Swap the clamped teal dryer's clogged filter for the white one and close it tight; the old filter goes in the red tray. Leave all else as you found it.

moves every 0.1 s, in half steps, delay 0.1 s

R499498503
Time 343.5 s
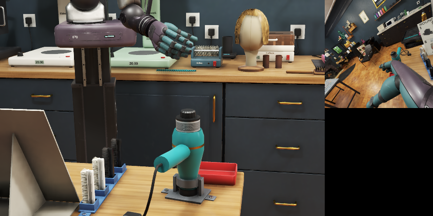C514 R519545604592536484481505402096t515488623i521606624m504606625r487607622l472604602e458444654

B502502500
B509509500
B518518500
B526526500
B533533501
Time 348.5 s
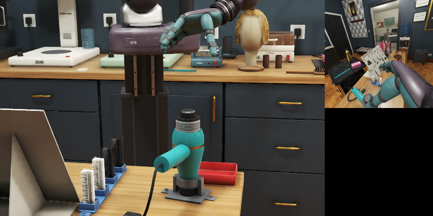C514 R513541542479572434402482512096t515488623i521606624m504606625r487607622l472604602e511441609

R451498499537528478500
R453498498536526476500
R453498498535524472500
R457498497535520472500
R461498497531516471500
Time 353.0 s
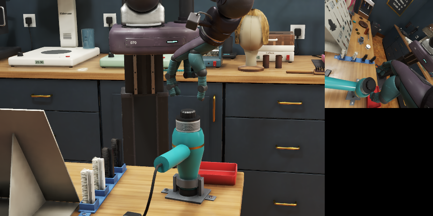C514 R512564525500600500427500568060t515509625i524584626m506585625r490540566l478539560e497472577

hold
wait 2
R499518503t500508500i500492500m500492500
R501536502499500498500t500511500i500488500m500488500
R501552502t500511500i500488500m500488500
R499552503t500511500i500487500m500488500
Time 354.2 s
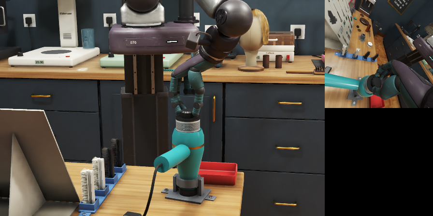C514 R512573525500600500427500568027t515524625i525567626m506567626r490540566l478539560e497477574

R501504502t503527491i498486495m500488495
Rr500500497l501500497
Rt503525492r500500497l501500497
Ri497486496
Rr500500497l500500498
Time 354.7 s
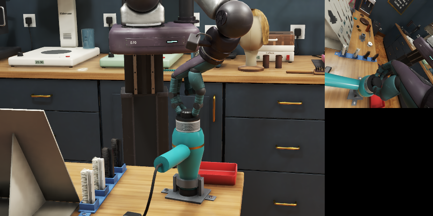C514 R512574525500600500427500568025t515526624i525566625m506566625r490540561l479539555e497478574

Rr500501497l500500498
hold
Rr500501498l500501498
hold
R499502503500494500500
R499502503500482500500t504524492r500501499l500501499
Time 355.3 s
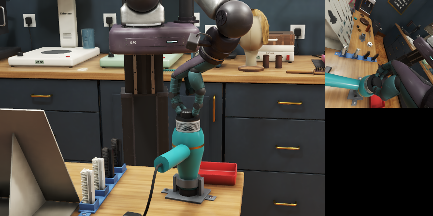C514 R512574525500600500427500568025t515526624i524566625m506566625r490541557l479540552e497478574

R499502503500462500500
R499502503500440500500
R498502501499414498500t501524492r499501499l500501499
R498502501499386498500e504436534
R498502501499366498500
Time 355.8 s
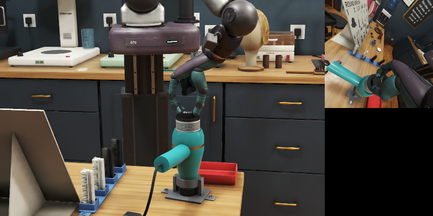C514 R512574525500600500407500538025t517526624i524566626m506566625r490542556l478542551e498473577

R498502501500356500500
R500502500500352500500
R500502500500352500500
R500502500498352501500
R501502502498352501500
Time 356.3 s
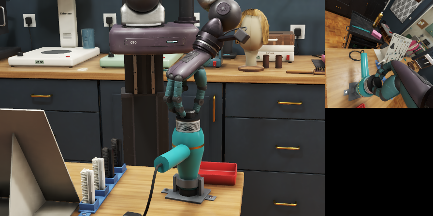C514 R512574525500600500418500443025t515525624i524565625m506565624r490542556l478542551e494458586

R501502502500352500500t503526492i499489496m500491497r500501500
R501500504500352500500
R500502506500350500500
R500502506500350500500
R498502507500352500500
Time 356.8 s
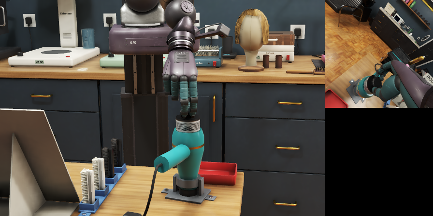C514 R513574525500600500507500400025t514524624i524563625m506564624r490543556l478542551e481449592

R497502505500352500500e371548482
R497502505500352500500
R497502505499352498500t503528491i498489497
R497502503499352498500t503527492
R497502503499352498500
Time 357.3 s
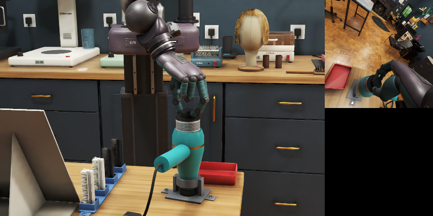C514 R513574525500600500589500455025t515524624i524564625m506564624r490543556l478542551e460457589

R495502504499352498500e514588439
R497502503500352500500
R497502503500352500500
R497502503500352500500
R497502503500366500500
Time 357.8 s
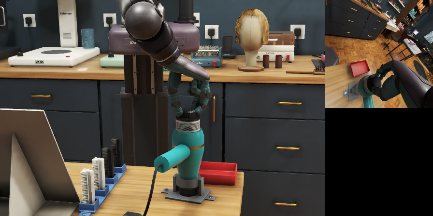C514 R513574525500600499589500545025t517525624i525565625m506565625r490543556l478542551e462473578

R496502501503392501500
R496502501503426501500t500526492i497487496
hold
R499502503500482500500
hold
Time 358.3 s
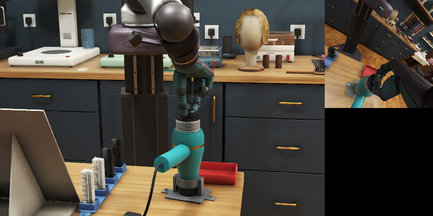C514 R512574525500600501539499592025t516526624i524566625m506565625r490543556l478542551e474484571

hold
R498502501
hold
R499498503
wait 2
Rt500525492i498486496
Rt499521493i498488496m500491497
R499500503500502500500t500509498i499495499m500496499
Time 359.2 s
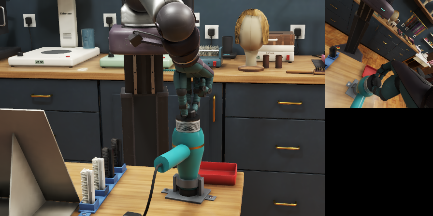C514 R512574525500600500537500593025t516526624i524566625m506566625r490543556l478542551e475484571

R499502503500504500500t501499500i500501500m500501500
R498502501500508500500t501497500i500503500m500503500
R498502501500510500500t500496500i500505500m500505500
R498500501500524500500t500491500i500511500m500511500r500499504l501499503
R499498503500544500500t499493500i499510500m500509500l500499503
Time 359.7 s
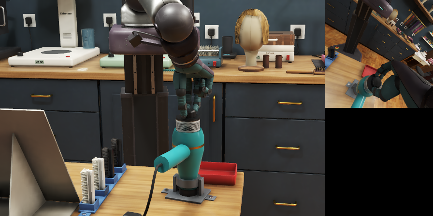C514 R512574525500600501541499591032t516522624i524569626m506569625r490543556l478542551e474484571

R499496503498574501500t499496500i499506500r500498507l501498506
R497496503498604501500i500501500l500499503
R497496503499624498500r500501503l500500503
R497496503499634498500r500500502l500500502
R499496503499636498500r500500502
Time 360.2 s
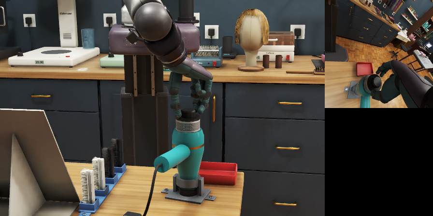C514 R513574525500600500581501558047t515516624i524578626m506578625r490541563l478540556e464476576

R499498503500638500500r500499502
R499498503500638500500l501500501
R497498503499638498500
R495498504499638498500
R495500504500638500500l500499501
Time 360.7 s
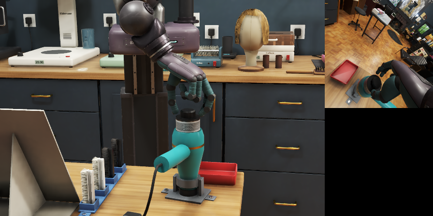C514 R513574525500600501597500476047t515516624i524578626m506578625r490541566l479540558e457461588

R497500503500638500500
R499500503499638503500e632446519
R497498503499634503500
R496496501499632503500e657472518
R496496501499630503500
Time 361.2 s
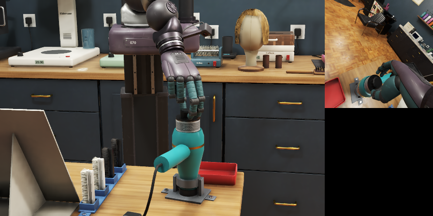C514 R513574525501600501526500403047t515516624i524578626m506578625r490540566l478539559e475449593

R499496503499632503500
R500498506501634502500
R500500508503636501500
R502502508504636501500
R502502508504638501500
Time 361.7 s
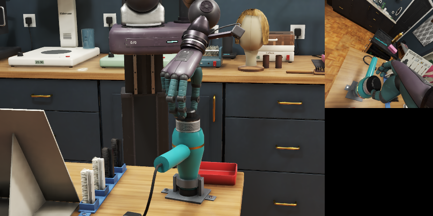C514 R512573524501600499437499422047t515516624i524578626m506578625r490540566l478539559e496451592

R504502507502638499500
R506502506502636499500
R504502505502636499500
R503502503502636499500
R503502501502622499500e487584452
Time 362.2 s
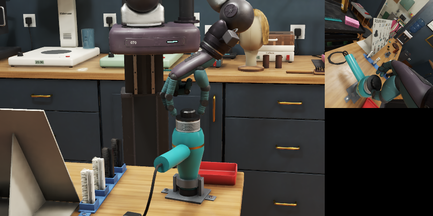C514 R512574525500600499400500508047t515516624i524578626m506578625r490540566l478539559e502465582

R500500500502598499500e474572458
R498500501502566499500
hold
hold
hold
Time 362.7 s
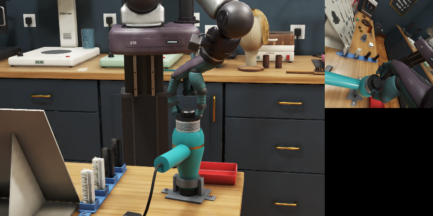C514 R512574525500600500424500565047t515516624i524578626m506578625r490540566l478539559e499477575

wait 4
R498498501
hold
hold
hold
R499498503500496500500t500507500i500492500m500493500
R499498503500488500500t500512500i500487500m500488500
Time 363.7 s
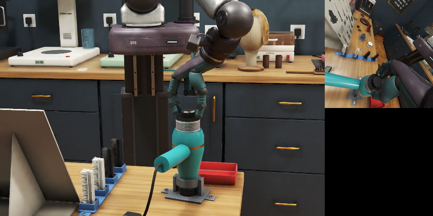C514 R512574525500600500426500568046t515516624i524577626m506578625r490540566l478539559e498478575

R499498503500474500500t500512500i500487500m500488500
R499498503498460501500t500510500i500493500
R499498503497440499500t500502499i499497499m500499499
R499500503499420498500t501510497i498494498m500496498r500500498l501501498
R499500503500396500500t501517495i498490497m500492497r500500497
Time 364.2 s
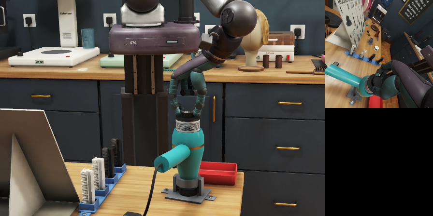C514 R512574525500600500412500547028t515524625i524567626m506568625r490540566l478539559e499474576

R499498503500376500500t501519495i499489497m500492497l501500497
R499498503498364501500t501520495i499488497m500490497r500500497l500500498
R499498503500360500500r500500497l500500498
R499498503500358500500t501520494l500500498
R498498501500358500500r500500497l501501498
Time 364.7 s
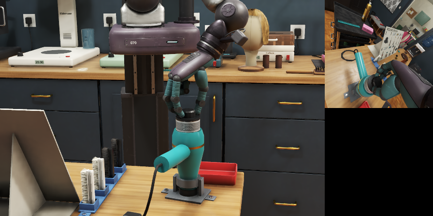C514 R512574525500600500408500461026t515525624i524566626m506567625r490540561l479540556e496461584

R499498503498358501500
R499498503497358499500m500492497r500501497l500501498
R499498503499358498500
R499498504500358500500
R499498504500358500500i499491497r500501498l500501498
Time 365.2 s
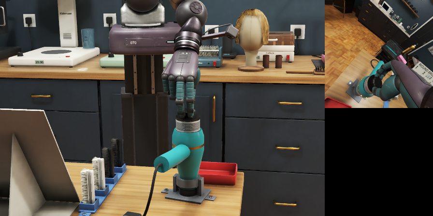C514 R513574525500600500484500401026t515524624i524565626m506566625r490541558l478541553e486450592

R497498505500358500500
R497498503499358498500
R497498503499356498500r499502499e390554478
R496498501499356498500
R496498501499356498500
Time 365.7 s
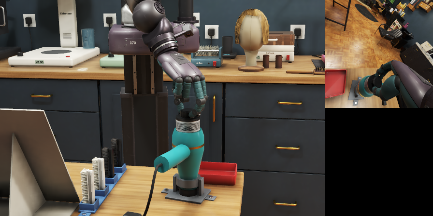C514 R513574525500600500568501426026t514525624i524565625m506566625r490542556l478542551e463454591

R496498501499358498500
R496498501499358498500
R498498501500358500500
R498498501500358500500e555588436
R500498500500358500500
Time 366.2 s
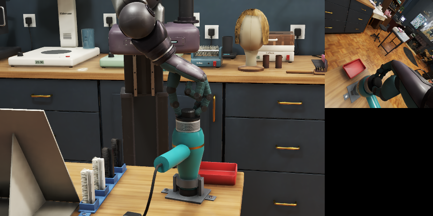C514 R512574525500600499598500518026t515525624i525565625m506567625r490543556l478542551e459469582

R500498500502362499500
R500498500503384501500
R500498500503410501500
R500498500501446502500
hold
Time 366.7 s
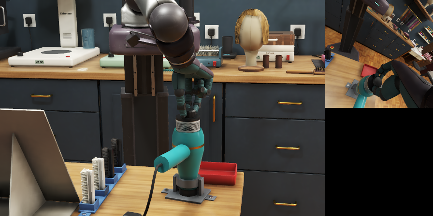C514 R512574525500600500544500590026t515525624i525566625m506567625r490543556l478542551e472483572

hold
hold
hold
R501498502500502500500t501515496i498492498m500493498
R501496502500506500500t500505499i499497499m500498499
R501496502500508500500t500499500i500501500m500501500
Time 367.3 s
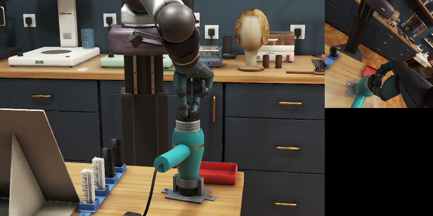C514 R512574525500600500537500593026t515525624i525566626m506567625r490543556l478542551e475484571

R501496502499512498500t500497500i500503500m500503500
R501496502499528498500t500495500i500505500m500505500
R499496503500550500500t500490500i500512500m500509500r500498504l500498504
R497498503500582500500t500494500i500509500m500507500l500499503
R497498503500608500500i499505500r500498507l501498506
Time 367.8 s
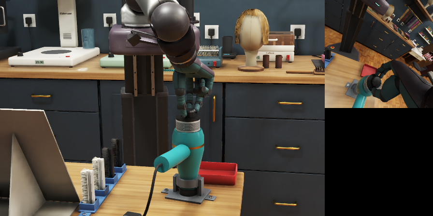C514 R513574525500600500551500586039t515519624i525573626m506573625r490543556l478541552e472483572

R496496501500626500500r500500504l501500503
R499496503499634498500i499499500r500500504l500500503
R499496503499638498500l500500502
R497498503499638498500r500500502
R497498503500638500500r500500502
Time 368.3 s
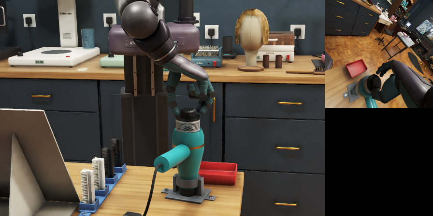C514 R513573525500600500595500530047t515516624i524578626m506577625r490541563l478540557e459469581

R497500503500638500500l501500501
R497500503500638500500r500499501
R497500503500638500500
R497498503498638501500l500499501e596444524
R497498503499638503500e632450519
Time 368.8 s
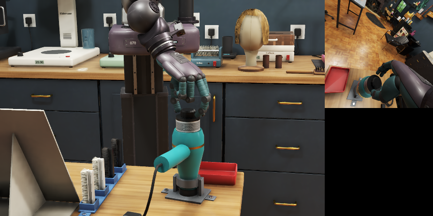C514 R513573525501600501572500430046t515516624i523577626m506577625r490540566l479540559e461455591

R497498503499636503500
R497498503499634503500
R497496503499634503500
R497498503501636502500
R498500507503636501500
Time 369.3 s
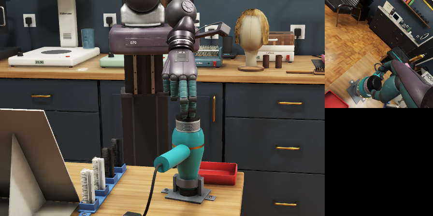C514 R512573524501600499484500401046t515516624i523577626m506577625r490540566l478539560e488448594

R499502509503636501500
R503502510503636501500
R504502507503636501500
R504502507502638499500
R504502505502638499500
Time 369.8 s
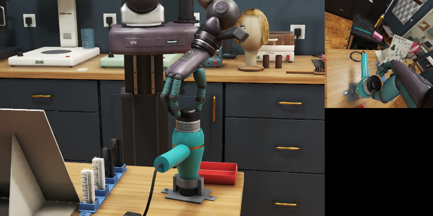C514 R512573525500600499410500457046t515516624i523577626m506577625r490540566l478539560e499457588

R503502503502638499500
R503502503502634499500
R503500501502614499500e483580453
R501500502502588499500e471566461
R499500503502556499500
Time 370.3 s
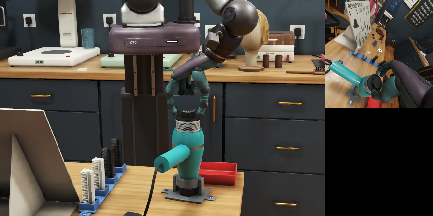C514 R512574525500600500412500548046t515516624i523577626m506577625r490540566l478539560e501473578

hold
hold
hold
hold
R498498501497494499500t500505500i500495500m500495500
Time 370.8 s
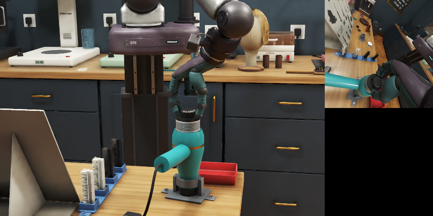C514 R513574525500600501427499568046t515516624i523577626m506577625r490540566l478539560e498478574

R498498501497486499500t500512500i500487500m500488500
R498498501499474498500i500487500m500488500
R497498503500460500500t500511500i500493500m500489500
R498498501500440500500t500499500i500496499m500499500
R498498501498418501500t500507498i499493498m500497498r500500499l501501499
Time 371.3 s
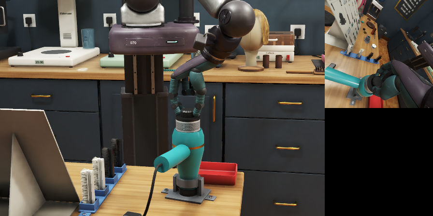C514 R512574525500600500417500556028t515525625i524568626m506567626r490540566l478539560e498476575

R498500501498394501500t501515496i499490497m500493496r500500497l501500497
R498498501498376501500t501520494i498489497m500491496l501500497
R498498501500364500500r500500497l501500497
R498496501500360500500t502520495i498488497m500490497r500500497l501501497
R498496501500358500500i499488497e465428549
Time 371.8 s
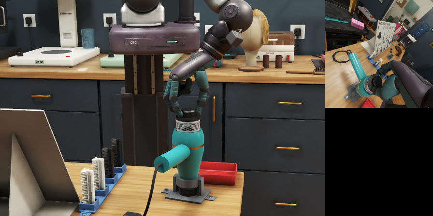C514 R512574525500600500402500480026t515525624i523566626m506567625r490540562l479539556e497464582

R498496501498358501500r500500497l500500498
R501496502498358501500t503521494i499490497r500501497l500500498
R501496502498358501500
R501496502500358500500r500501498l500501498
R501498504500358500500
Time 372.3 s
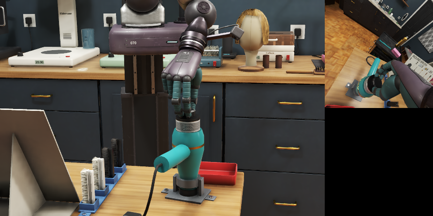C514 R512574525500600500464500407026t515524625i524564626m506565625r490541558l479540553e488451591

R499498504500358500500
R499498504499358498500m499493497r500501499l500501499
R497498505499358498500
R497496503499358498500e392554477
R497496503499356498500r499501499
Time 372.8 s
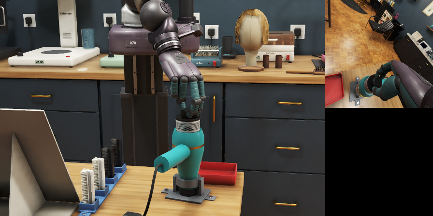C514 R513574525500600500551500414025t515524624i524564626m505565625r490542557l478541551e467452592

R497498503499356498500
R499498503499358498500
R496498501499358498500e509580443
R498498501500358500500
R498498501500358500500
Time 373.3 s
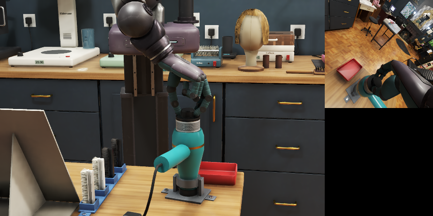C514 R513574525500600499600500508025t516525624i524566626m505565625r489542556l478542551e458465584

R498498501500358500500t500521494i498489497m501492497
R498498501501362502500
R498498501501384502500
R501498502501410502500
R501498502503446501500
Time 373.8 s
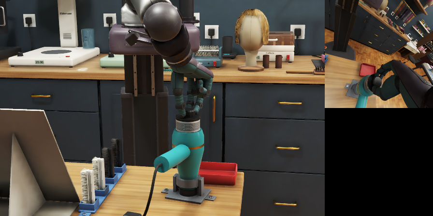C514 R512574525501600499558500581025t516526624i524566626m506567626r489542556l478542551e470481573

hold
R499498503500490500500
hold
Rt500519494i498488496m500490496
hold
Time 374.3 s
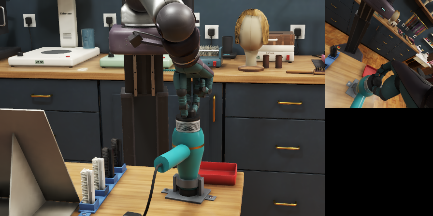C514 R512574525500600500537500593025t516526624i524566626m506567625r489542556l478542551e475484571

R498498501500502500500t500510498i499494499m500495499
R498496501500506500500t501500500i500501500m500500501
R498496501500508500500t500498500i500503500m500502500
R498496501500510500500t500496500i500504500m500504500
R499498503500518500500t500490500i500511500m500510499r500499502l500499501
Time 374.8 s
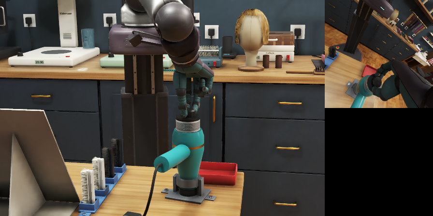C514 R512574525500600500540500592030t516524624i525569626m507569626r489542556l478542551e475484571

R499496503500536500500t500492500i499510499m500511499r501497503l500499504
R499496504500564500500t500495500i499506499m500506499r500499506l500499503
R499496503500596500500t500499500i499501500r500499504l501499505
R499498503499620498500i500499500m500499500l501499504
R499498503499632498500r500500502l501499504
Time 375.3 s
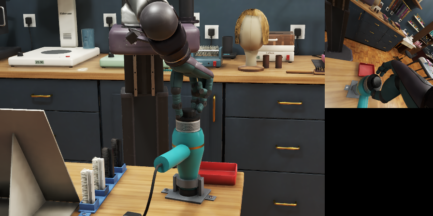C514 R513573525500600500566500575048t515516624i524578625m507578625r490540561l478540555e469480574

R497498503499636498500r500500502
R497496503499638498500r500500502
R497498503500638500500r500500502l500500501e481418559
R497498503500638500500r500500502
R497500503500638500500
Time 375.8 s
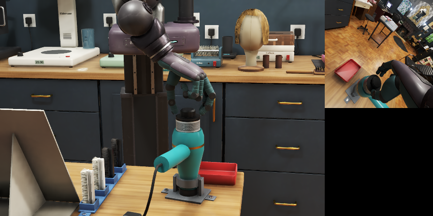C514 R513573525500600500598500482047t515516624i524577625m507578625r490540565l479539559e458464585

R497498503500638500500
R497500503500638500500
R497498503498638501500e608450523
R497498503498638501500
R497498503499636503500e650472518
